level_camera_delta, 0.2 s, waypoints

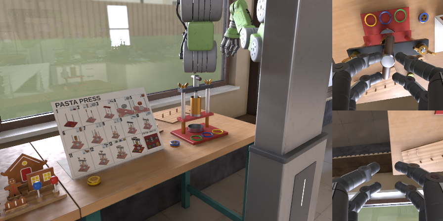R 364 125 1583, -13 97 20, -83 0 -55, 22, tips 18 -19 146, 18 19 147, -18 19 147, -18 -19 147. L 145 180 1293, 1 100 -2, -91 0 -42, 18, tips 19 19 144, 18 -16 143, -18 -16 143, -18 16 143. Base. Camera 509, -1 28 96, 100 2 0

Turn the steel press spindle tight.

R500500500500500500501i500500500m500500500r500499500 L500519500502507500492t500499500i500500501m500500501r500500500 B500500500
